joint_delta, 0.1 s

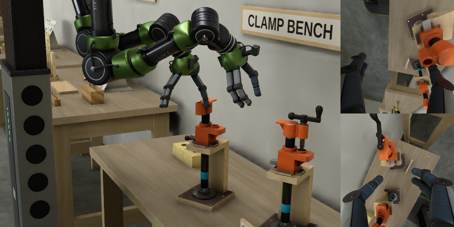R joints 52 -6 125 45 -87 100, 407 -496 414, 33 -27 -91, -84 -52 -15, 61, tips 0 -40 146, 12 38 147, -12 38 147. L joints -67 16 92 -26 -84 -109, 317 -275 353, -11 -25 -96, 99 3 -12, 126, tips 0 77 144, 12 -74 147, -12 -74 147. Torso joints 811. Base. Camera -357 -1674 736, 39 88 -26, 91 -41 0

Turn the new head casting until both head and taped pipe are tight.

R498500499499501501501t500500500i500500500m500500500 L502424601504477487500t500498501i500500500m500501500 B500500500
